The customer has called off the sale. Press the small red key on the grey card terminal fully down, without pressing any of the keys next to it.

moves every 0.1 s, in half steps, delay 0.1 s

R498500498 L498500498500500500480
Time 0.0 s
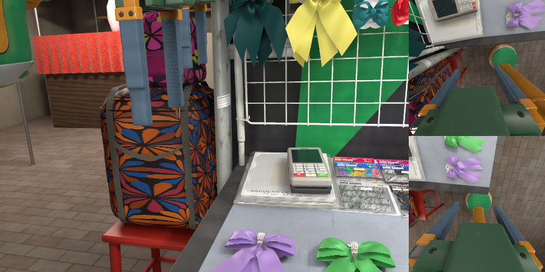C515 R483522353500600501472501404080e458468307 L491517432500600500472500404080e444465451

L511506494501500496500
L532518487506498491460
L554534483509496486500
R498500498 L571546477510494481480e570608475
L580554473512494479500e560590467
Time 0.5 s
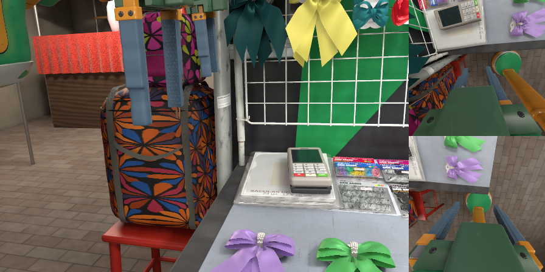C515 R483522353500600501472501404080e458468307 L499522429507600505474507404029e451474450

L582554471513494477480e551556463
L578558471513494477500
L572562475513496477500
L569568477513496475500
L565572480513494475500
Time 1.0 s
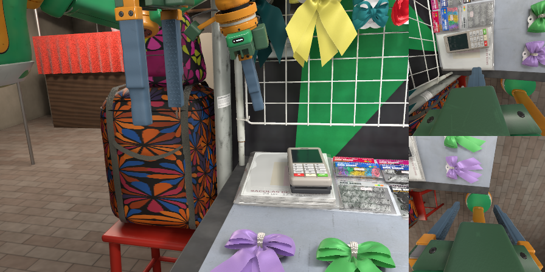C515 R483522353500600501472501404080e458468307 L521539422524595518481523404000e464492441

L557572482512494477500
L550570483512496477500
L538560488510498480500
L525548493507498484500
L513530495504498491500
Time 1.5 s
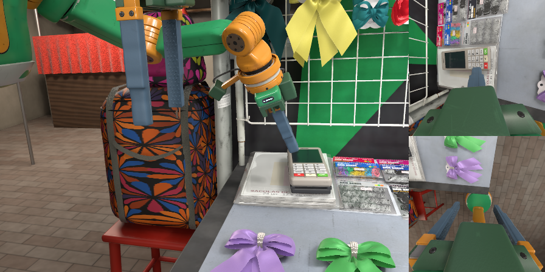C515 R483522353500600501472501404080e458468307 L534557419540587529490535407000e468503431

hold
hold
L498498498
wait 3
L496498499
hold
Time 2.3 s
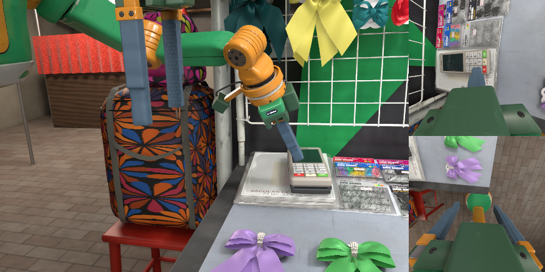C515 R483522353500600501472501404080e458468307 L536560418542586530492536407000e468505429

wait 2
L500500498
L501504496
L501508496
L501510496
L502510498
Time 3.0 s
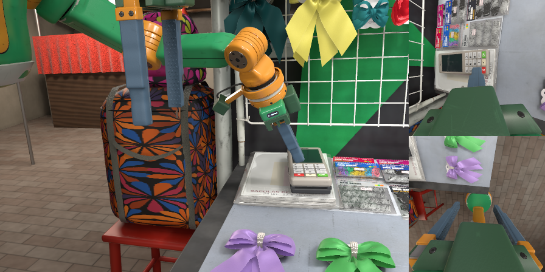C515 R483522353500600501472501404080e458468307 L536561418542586530492536407000e468506428

L502508498
L500508498
L499510496
L497510496
L498510498
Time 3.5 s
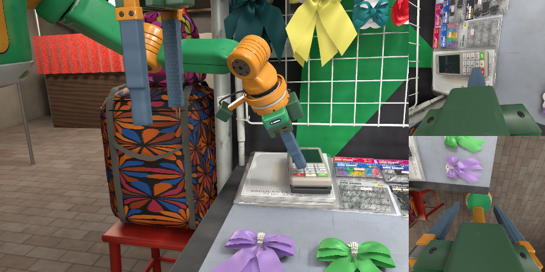C515 R483522353500600501472501404080e458468307 L537564417542586530492536407000e468507426

L498508500
L498508500
L498506498
L498506498
L498506498
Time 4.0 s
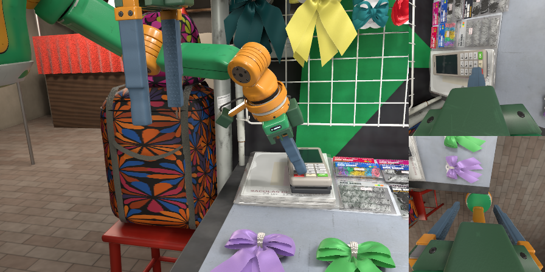C515 R482522353500600501472501404080e458468307 L537566417542586530492537407000e468508426

L498508498500500500500
L498500500
L498500498
hold
hold
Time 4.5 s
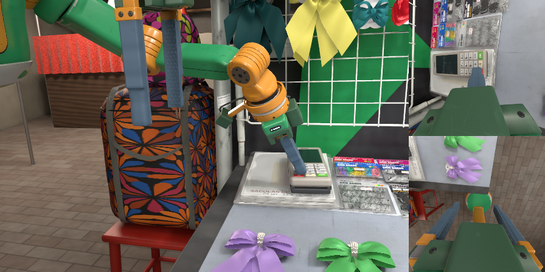C515 R483522353500600501472501404080e458468307 L537566417542585530492537407000e468508426

hold
hold
L498468498
L496438499
L496452499
L496480499
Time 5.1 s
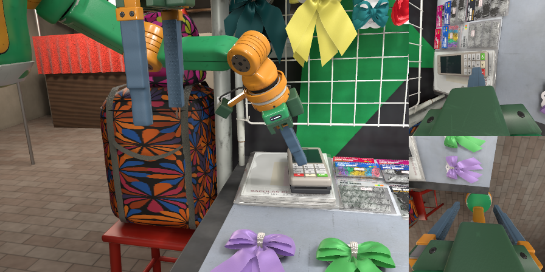C515 R483522353500600501472500404080e458468307 L537560417542586530492536407000e469506427

L498494498
hold
L498494498500500500524
L490464502
L481432506500500500540
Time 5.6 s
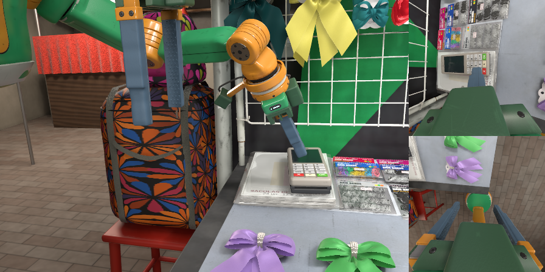C515 R483522353500600501472501404080e458468307 L537557417542586530492536407001e469505428

L464414512500500500533
L451412519502500500538
L449428519
L456450515
L473474510
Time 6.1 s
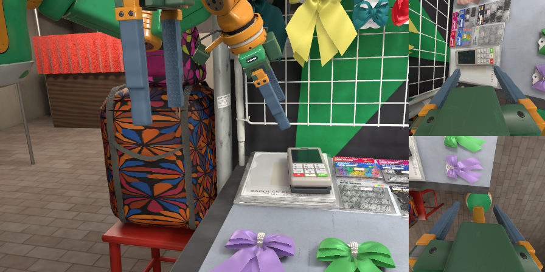C515 R482522353500600501472501404080e458468307 L528537421543585530492537407079e466497437

hold
hold
hold
hold
hold
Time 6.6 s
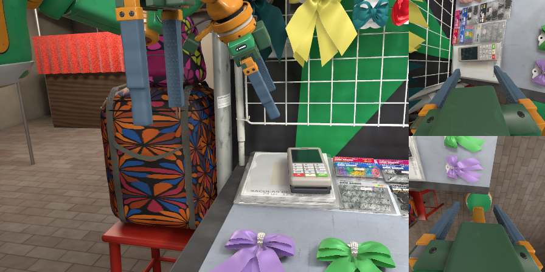C515 R483522353500600501472501404080e458468307 L525534422542585530492537407079e465495439

hold
hold
hold
hold
hold
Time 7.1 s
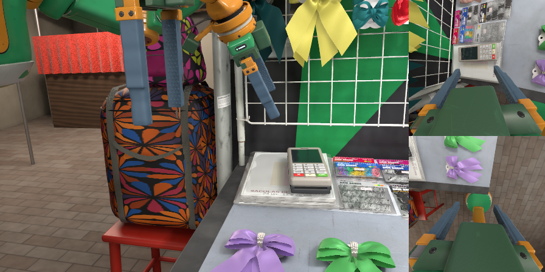C515 R483522353500600501472501404080e458468307 L525534422542585530492537407079e465495439

hold
hold
hold
hold
hold
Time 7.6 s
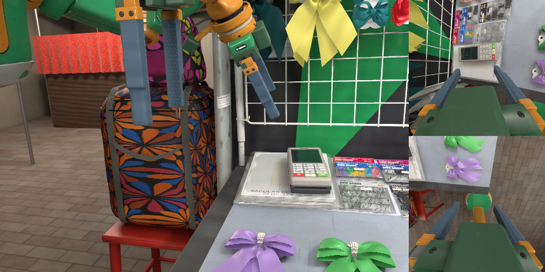C515 R483522353500600501472501404080e458468307 L525534422542585530492537407079e465495439

done
